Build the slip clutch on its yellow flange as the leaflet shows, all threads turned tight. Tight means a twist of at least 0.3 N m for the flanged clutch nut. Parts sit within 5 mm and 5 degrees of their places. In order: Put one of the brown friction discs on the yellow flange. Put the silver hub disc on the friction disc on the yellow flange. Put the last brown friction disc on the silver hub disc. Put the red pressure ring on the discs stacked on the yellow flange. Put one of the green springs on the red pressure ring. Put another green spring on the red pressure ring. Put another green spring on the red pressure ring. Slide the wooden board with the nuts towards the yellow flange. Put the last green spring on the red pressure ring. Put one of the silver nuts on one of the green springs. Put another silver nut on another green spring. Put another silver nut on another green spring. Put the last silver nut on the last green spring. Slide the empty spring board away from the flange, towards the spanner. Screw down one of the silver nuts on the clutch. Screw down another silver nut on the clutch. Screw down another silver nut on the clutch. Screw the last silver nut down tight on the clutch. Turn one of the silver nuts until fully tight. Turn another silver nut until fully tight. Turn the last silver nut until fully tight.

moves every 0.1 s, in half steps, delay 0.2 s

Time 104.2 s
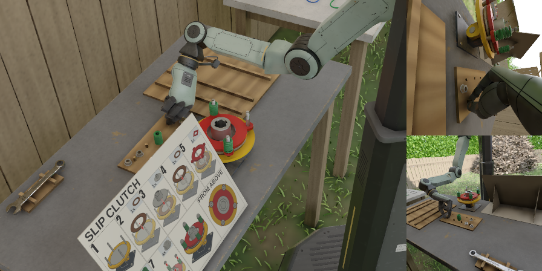C544 R458778563443582493511500401000t521544648i522567651m508553576r487551568e557722555

Rt500499500i500500499
Rt500497500i500502499
Rt500493500i499508499m500500502r500499503
Rt500492500i499511499m500501505r500499506
Rt500495500i499511499m500500506r500498509
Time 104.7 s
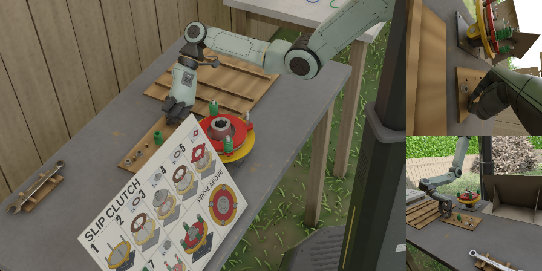C544 R458778564443582493512500401000t520542648i522569650m508554577r487550568e557721555

Rt500499501i499508500m500500505r500499507
Rt500503500i500503500m500499508r500500506
Rt501511498i501490499m500499504r500500501
Rt502520494i503480495m500499499r500501497
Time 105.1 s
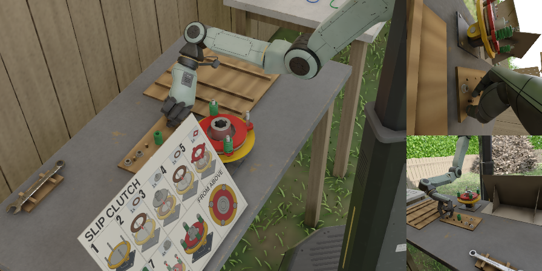C544 R458778564443582493511500401013t520535648i521580649m508554583r487548576e557721555

Rt502523492i503476493r500500496
Rt501514495i502486495m500500496r500500497
Rt500508498i501492498m500500496r500500497
R500498500t500505499i501495499r500500497
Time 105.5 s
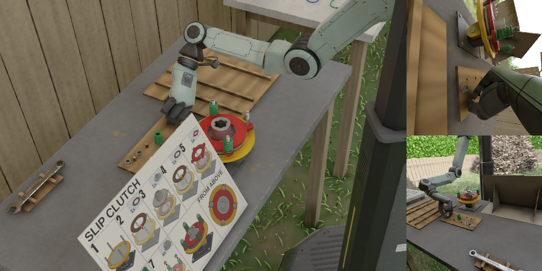C544 R458778564443582493511500401000t521546646i522569647m508552585r487549575e557721555

R500496500t500502500i500499500m500500496r500501497
Rt500499500i500501500m500500496r500501497
Rr500501497
Rt499499501i499501501m500501498r500501498
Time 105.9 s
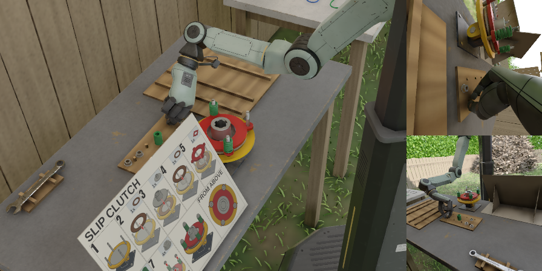C544 R458778564443582493511500401000t521546647i522570648m509553581r487549572e557721555

Rt499499501i499501501m500501501r500501500
R500496500t499498501i499502501m500500503r500500503
R500476500t499493501i499504501m499499512r500498510
R500452496
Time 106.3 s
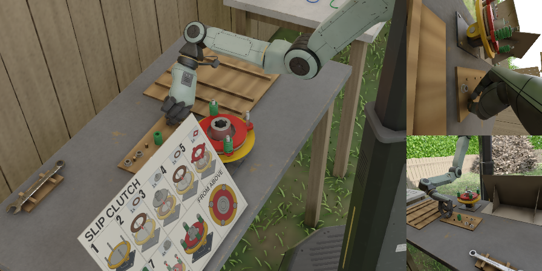C544 R458778564443582493511500401000t520544648i521572649m509553578r487550569e557721555

R498438478500504500500t500492501i499506501
R494440456500508502500t500491500i499507500r500500503
R490462429500514504500t501490500i499509500r500500501
R486488409498520504500t500492500
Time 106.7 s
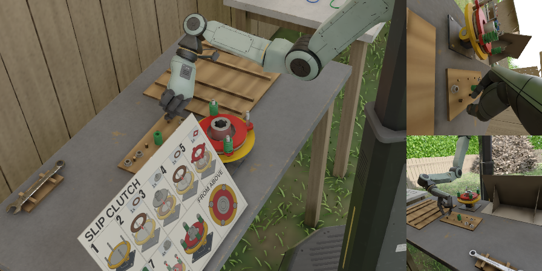C544 R458769562443582494510500401008t519537649i521576650m508552589r487548579e558722554

R487500419498518504500
R491502443500512504500
R496502472
R499502492
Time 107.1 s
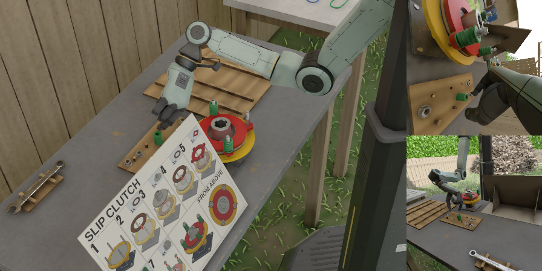C544 R455764545441581502498501400022t519527649i520585650m508552589r487548580e564728544

R500500500498500500500
R500500500
R498500500
R494508501
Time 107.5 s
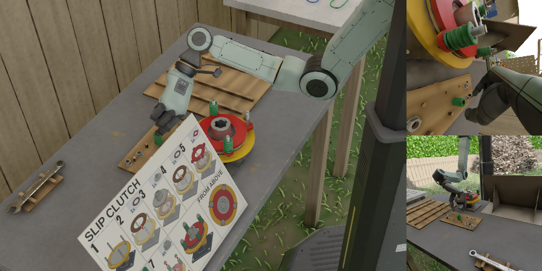C544 R454764542440580503495500400023t519527649i520585650m508552589r487548580e565729542

R490516501
R488522501
R492524499
R496528498
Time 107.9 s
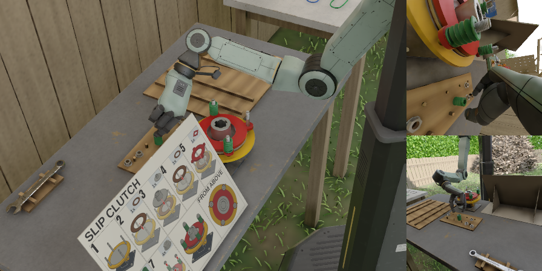C544 R453766542440580503495500400023t519527649i520585650m508552589r487548580e564729542

R500530500
R500526500
R502518500t500503500i500498500
R502508500t500507500i500495500
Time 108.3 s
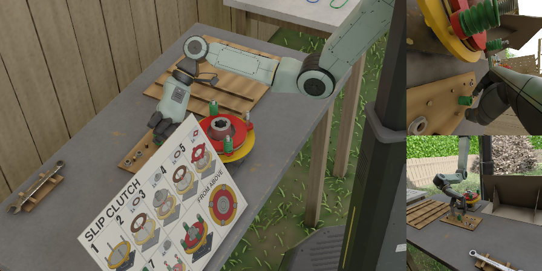C544 R451772542440580503495500400023t519527649i520585650m508552589r487548580e563728542

Ri500495500
R500500500t500505500i500494500
Rt500505500i501494500
Rt500504500i501494500
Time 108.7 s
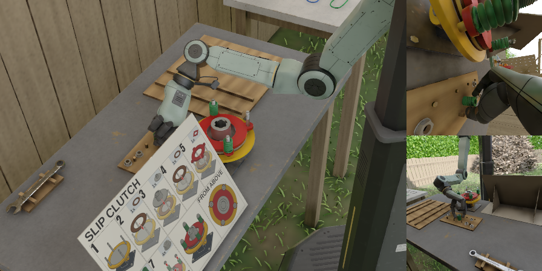C544 R451775542440580503495500400016t519532649i520581650m508552589r487548580e564728542

Rt500504500i501494500
Rt500501500i500498500
Rt501506498i501493498m500500499r500500499
Rt501512496i501489496m500500496r500500496
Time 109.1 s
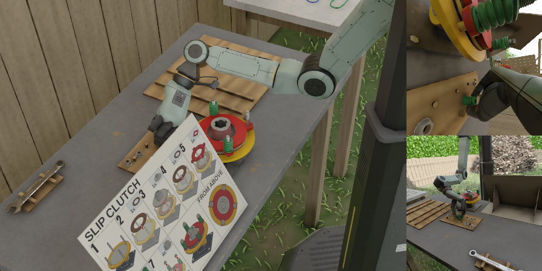C544 R451775542440580503495500400009t519536649i521576651m508552589r487548580e564728542

Rt501516495i502485495
Rm500500496r500500496
Rt501516496m500500496r500500497
Rr500500497
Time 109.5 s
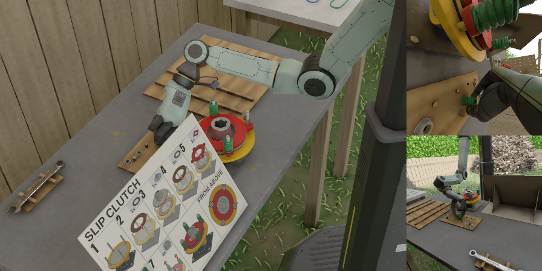C544 R451775542440580503495500400008t520537648i521574650m508552586r487549577e564728542

Rm500500496r500500497
R500496500t502515496m500500496r500501497
R500476500
R502452500m500500497r500501497
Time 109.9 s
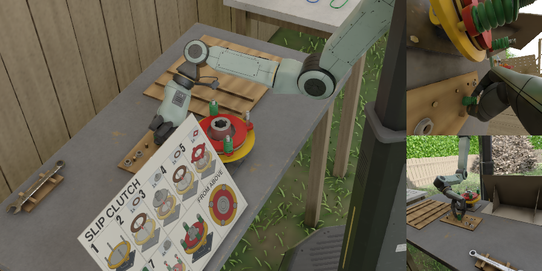C544 R451775542440580503495500400007t519537649i521574650m508553582r487549573e564728542

R508434499m500500497r500501497
R516428497
R542428492500504498500m500501498r500501498
R567428490
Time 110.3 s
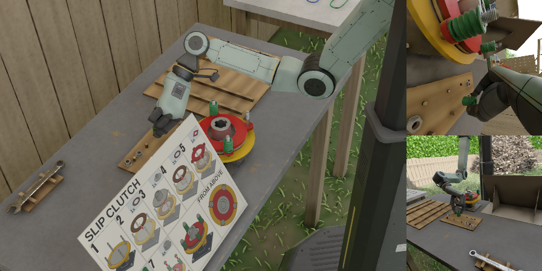C544 R452765542440580503495500400007t519537649i521574650m508553578r487550569e564728542

R583430487498504498500
R589432484498506496500
R599440481500506496500
R607450481500506496500
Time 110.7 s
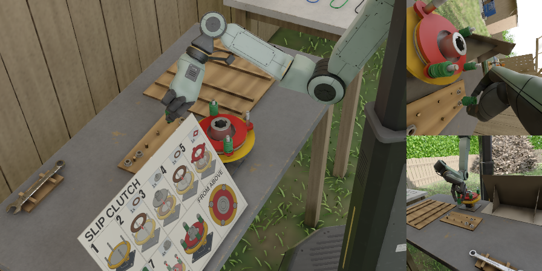C544 R465749539441581504492500400008t519537649i521574650m508554576r487551567e572732539

R615460480500506496500
R621470480499506494500
R617482480499506494500
R609490481500506496500
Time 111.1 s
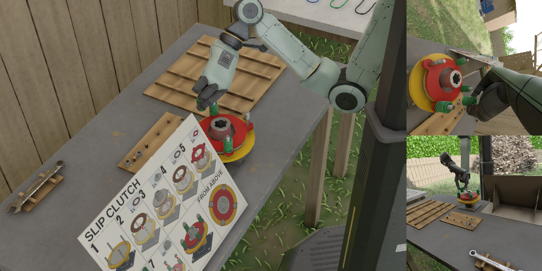C544 R489738535443582507487500401008t519537649i521574650m508554576r487551567e586737535

R587496484500506496500
R561500489
R534502493
hold
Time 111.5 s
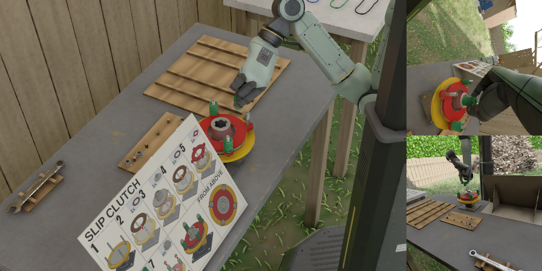C544 R512735531445583510482500402008t519537649i521574650m508554576r487551567e604739528

R500500500500500498500
hold
hold
R502506500498500504500
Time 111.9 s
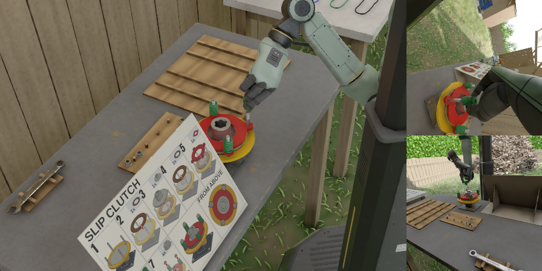C544 R516735530446584510482500402008t519537649i521574650m508554576r487551567e607739526

R504514500495500510500
R504528500497502510500
R502542500
R500548500500500502500
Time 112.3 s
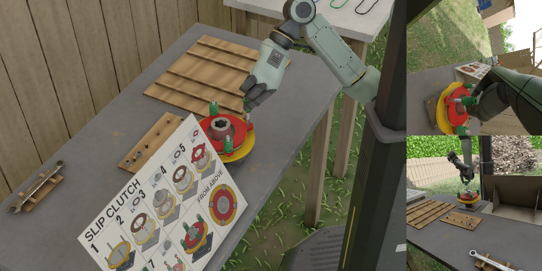C544 R516736530443582509482498402008t519537649i521574650m508554576r487551567e611739524

R500550500
R500542500
R502530500
R502516500
